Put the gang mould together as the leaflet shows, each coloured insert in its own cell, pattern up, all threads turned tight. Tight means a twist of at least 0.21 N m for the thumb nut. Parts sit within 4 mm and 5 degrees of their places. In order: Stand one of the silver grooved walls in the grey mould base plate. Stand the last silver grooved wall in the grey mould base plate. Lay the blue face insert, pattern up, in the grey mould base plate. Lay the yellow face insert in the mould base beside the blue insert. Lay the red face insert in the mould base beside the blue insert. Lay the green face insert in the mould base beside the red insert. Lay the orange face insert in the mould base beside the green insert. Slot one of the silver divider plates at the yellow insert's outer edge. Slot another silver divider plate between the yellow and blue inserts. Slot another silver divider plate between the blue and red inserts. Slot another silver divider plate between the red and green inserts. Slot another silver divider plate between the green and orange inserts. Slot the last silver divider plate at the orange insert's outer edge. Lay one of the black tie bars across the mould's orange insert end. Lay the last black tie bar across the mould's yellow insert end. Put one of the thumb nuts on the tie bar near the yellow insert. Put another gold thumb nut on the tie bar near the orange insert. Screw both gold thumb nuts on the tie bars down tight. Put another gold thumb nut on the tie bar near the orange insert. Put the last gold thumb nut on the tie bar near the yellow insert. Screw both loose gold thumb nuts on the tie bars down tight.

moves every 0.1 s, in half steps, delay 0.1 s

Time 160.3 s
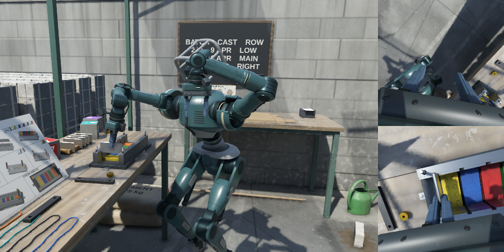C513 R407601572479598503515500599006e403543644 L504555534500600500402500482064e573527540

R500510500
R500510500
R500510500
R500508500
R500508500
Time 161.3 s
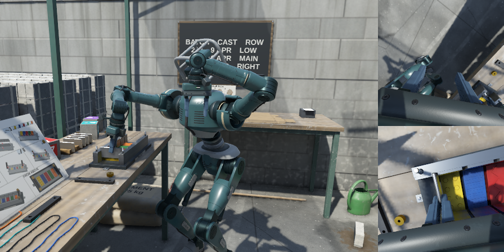C513 R407607572479598503515500599006e403546644 L504555534500600500402500482064e573527540

R500510500
R500508500
R500508500
R500510500
R500510500
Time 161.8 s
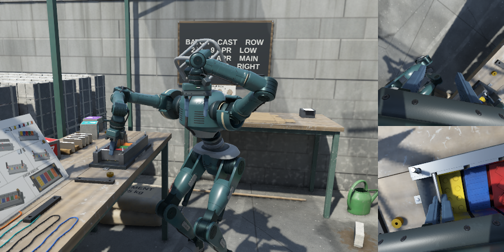C513 R407610572479598503515500599006e403547643 L504555534500600500402500482064e573527540

R500508500
R500510500
R500498500
hold
hold
hold
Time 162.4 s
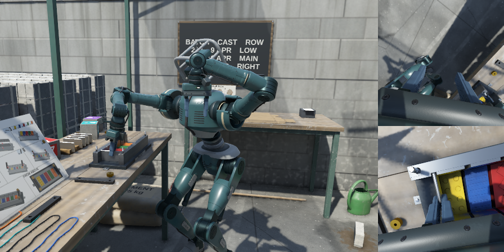C513 R407611572479598503515500599006e402548643 L504555534500600500402500482064e574527540

hold
hold
R500500500500500500515
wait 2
R500502500
hold
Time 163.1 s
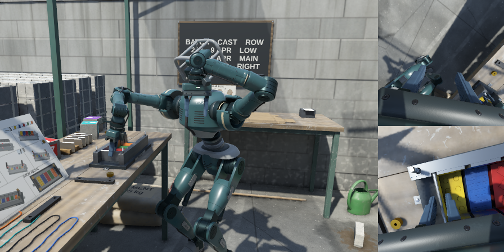C513 R407611572479598503515500599021e402548643 L504555534500600500402500482064e573527540

R500500500
R500496500
R500474500
R499450502
R483430509
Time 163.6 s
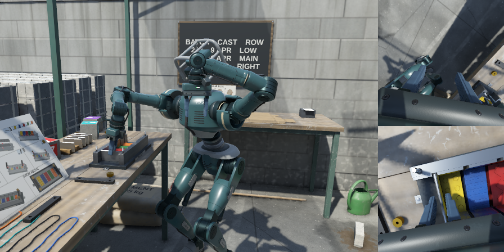C513 R407605572479598503514500599021e403546644 L504555534500600500402500482064e573527540

R463424522
R436440537
R416464546
R405484550
R404496552
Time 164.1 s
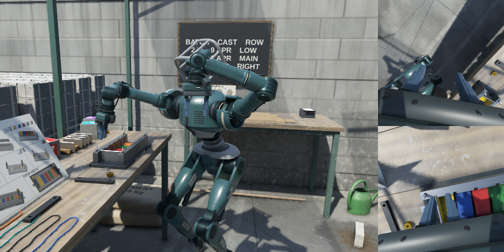C513 R391592580479598503515500599021e400541653 L504555534500600500402500482064e574527540

R403502554
R404504552
R404504552
R404502552
R404502552
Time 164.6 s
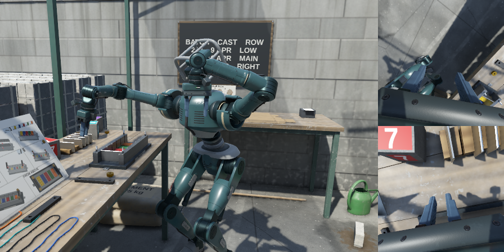C513 R364593595479598503514500599021e395544665 L504555534500600500402500482064e574527540

R404504552e496502515
R404506552500502500500
R408504550
R425514541
R449524526
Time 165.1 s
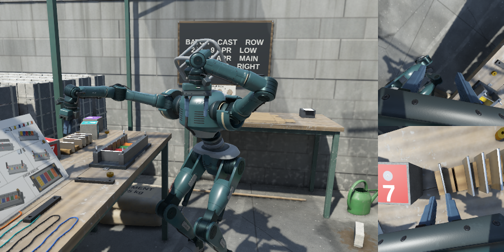C513 R338594609479598503515500599021e394547668 L504555534500600500402500482064e574527540

R473520512
hold
hold
hold
hold
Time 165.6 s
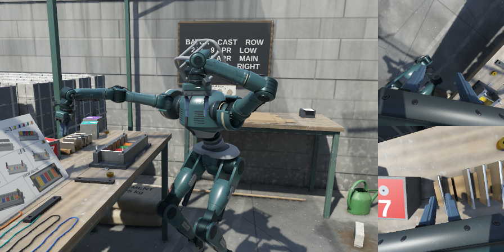C513 R333597611479598503515500599021e393549667 L504555534500600500402500482064e573527540

R502522501
R504544501
R504548501
R501538498
R500530500
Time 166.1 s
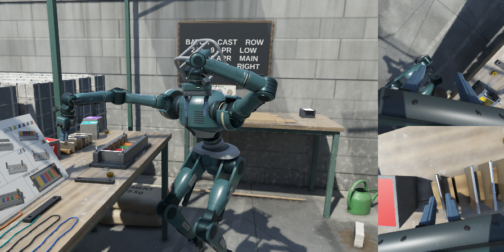C513 R334605611478598503515500599021e393552669 L504555534500600500402500482064e573527540

R500526500
R500526500
R500524500
hold
R500504500
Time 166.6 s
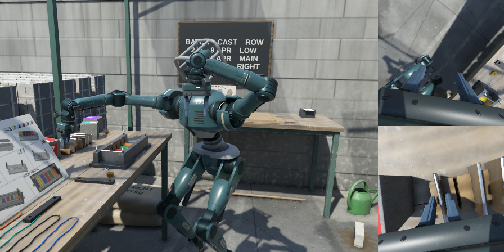C513 R334612612479598503515500599021e392555669 L504555534500600500402500482064e573527540

hold
hold
R501500498500500500480
hold
hold
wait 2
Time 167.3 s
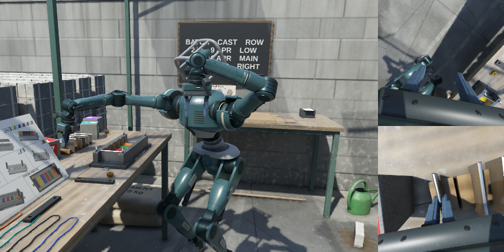C513 R334612611478598503515500599006e392555669 L504555534500600500402500482064e573527540

hold
R500486500
R500460500
R503438500
R507428498
R527438491
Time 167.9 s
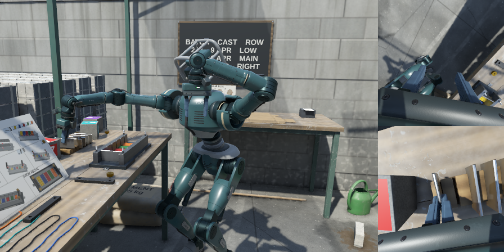C513 R334603611479598503515500599006e393551669 L504555534500600500402500482064e573527540

R563456478
R586470471502500501500
R597474466
R599474468
R597474466e507476498
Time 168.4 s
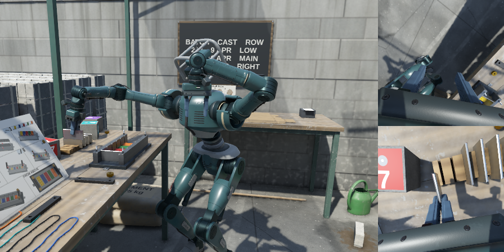C513 R351594605478597503515500599006e393546672 L504555534500600500402500482064e573527540

R597474466e509474489
R598474465
R598474465
R597474466
R597478466
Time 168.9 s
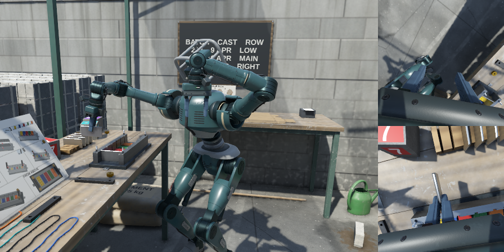C513 R378587596478598503515500599006e395540669 L504555534500600500402500482064e573528540

R598486465
R594504467
R589528470
R566546477e509504466
R535552487
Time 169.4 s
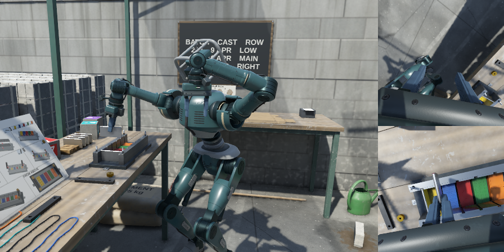C513 R404587588479598504515500599006e399538659 L504555534500600500402500482064e573527540

R512540494
R503518500
hold
R500496500499500502500
hold
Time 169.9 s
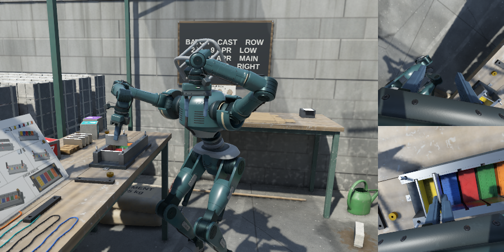C513 R409595586479598504515500599006e399540656 L504555534500600500402500482064e573527540

hold
R500500500
R500506500
R499510502500498500500
R499510502
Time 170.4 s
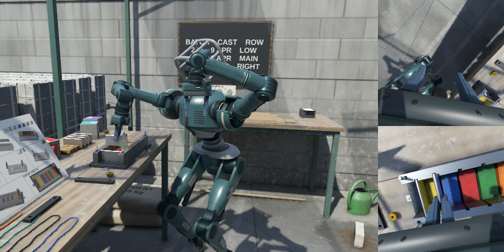C513 R409596586478598503515500599006e399540656 L504555534500600500402500482064e574527540

R500508500
R500510500
R500510500
R500510500
R500512500
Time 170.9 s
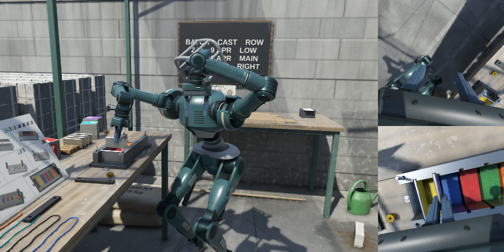C513 R409599586478598503514500599006e398541656 L504555534500600500402500482064e574527540

R500510500
R500508500
R500510500
R500510500
R500508500
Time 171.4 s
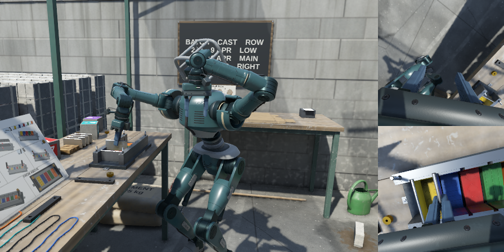C513 R409602586478598503514500599006e398543656 L504555534500600500402500482064e574527540

R500508500
R500510500
R500510500
R500508500
R500508500
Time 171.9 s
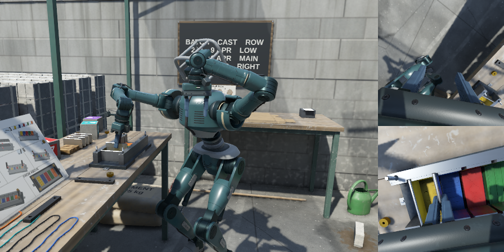C513 R409605586478598503515500599006e398544656 L504555534500600500402500482064e574527540

R498508499
R498510499
R500510500
R500510500
R500510500
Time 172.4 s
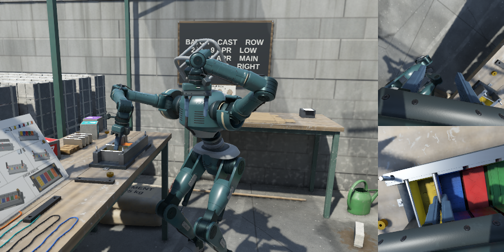C513 R409608586478598503514500599006e397545655 L504555534500600500402500482064e574527540

R500510500
R498510499
R498508499
R498508499
R500508500
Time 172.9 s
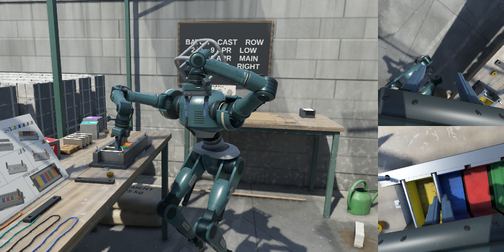C513 R409611586479598503514500599006e397547655 L504555534500600500402500482064e574527540

R500498500
hold
hold
hold
hold
hold
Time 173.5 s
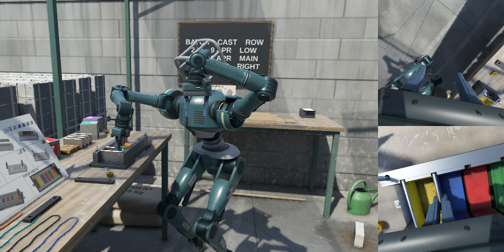C513 R409611586479598503514500599006e397547655 L504555534500600500402500482064e574527540

R500500500500500500515
hold
hold
R500502500
hold
R500500500
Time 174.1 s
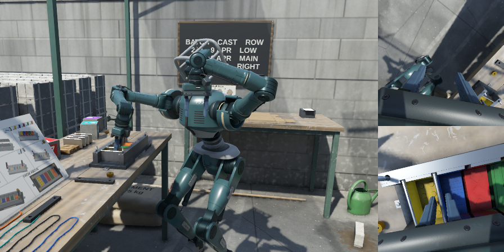C513 R409611586479598503514500599021e397547655 L504555534500600500402500482064e574527540

R500490500
R500468500
R496446502
R483430512
R463428525500500497500
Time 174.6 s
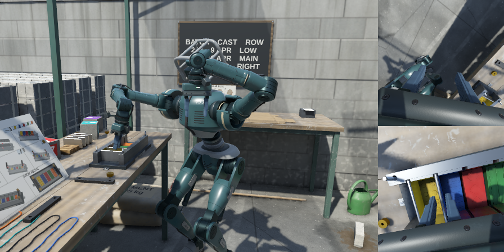C513 R409605586478598503514500599021e398544656 L504555534500600500402500482064e573527540

R441446537499500494500
R425468548499500492500
R417488552499500492500
R417496552501500493500
R417500552499500494500
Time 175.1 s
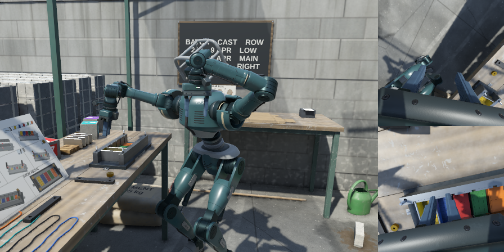C513 R392592597484599502514500599021e394543670 L504555534500600500402500482064e574527540

R416502553498500493500e493512548
R416502553499502492500e497508543
R417502552501502493500
R417502552499500494500
R417502552499500494500
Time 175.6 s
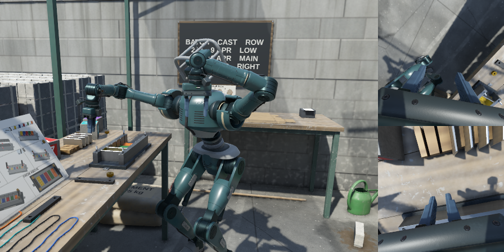C513 R369592611491600501515500599021e393546682 L504555534500600500402500482064e574527540

R417502552498500493500
R418504553499500492500
R418504553501500493500
R424508545499500494500
R443520534
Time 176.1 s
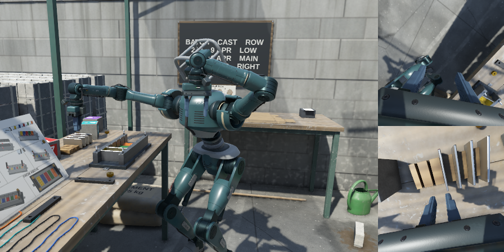C513 R346593625498600500515500599021e392549684 L504555534500600500402500482064e574527540

R466524521498500499500
R485514509500500500500
hold
hold
hold
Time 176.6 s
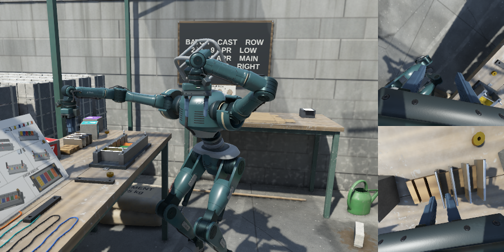C513 R337597631500600499515501599021e392551682 L504555534500600500402500482064e574527540

R500524497
R499546494
R500548497
R500538500
R500530500
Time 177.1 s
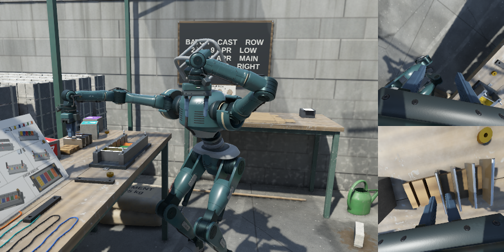C513 R337604630500600500515500599021e391554682 L504555534500600500402500482064e574527540

R500526500
R500524500
R500522500
R500514500
hold
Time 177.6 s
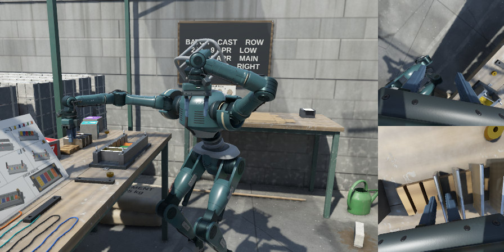C513 R337611630500600500515500599021e391557683 L504555534500600500402500482064e574527540

R500500500
hold
R500500500501500498480
hold
hold
hold
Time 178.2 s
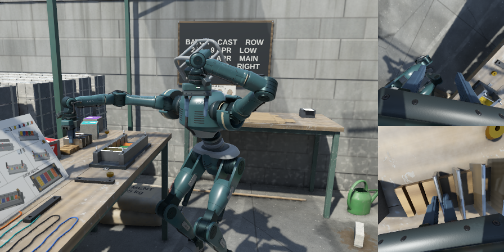C513 R337612630500600500515500599007e391557682 L504555534500600500402500482064e574527540

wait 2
R500496500
R500474500
R500446500
R505432496e505466496
R515432494
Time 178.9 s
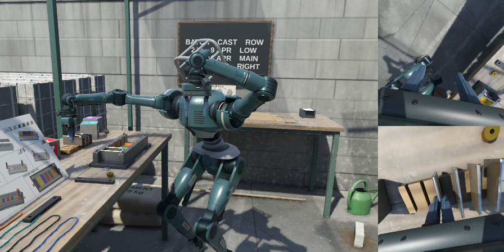C513 R337607630500600500515500599006e391555682 L504555534500600500402500482064e573527540

R546446480
R576464468
R592474463
R596474461500500500500
R596474461
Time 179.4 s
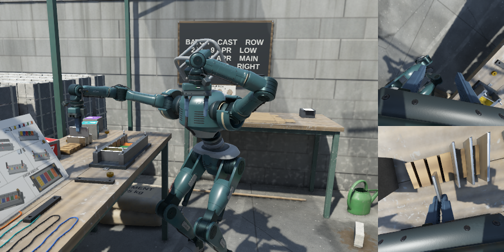C513 R352594624500600500515500599006e392549687 L504555534500600500402500482064e573527540

R597474459
R596474461
R596474461500500500500
R596474461e504476478
R597476459e505474471
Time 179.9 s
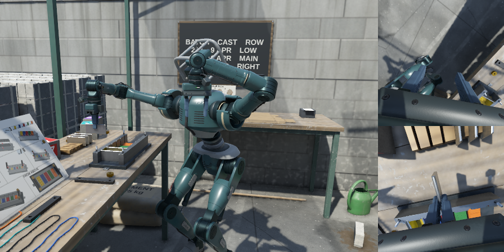C513 R378588613500600500515500599006e393546686 L504555534500600500402500482064e573527540

R597482459e505478464
R595494460e505484461
R591516461e503492460
R580538466e502500461
R550550478
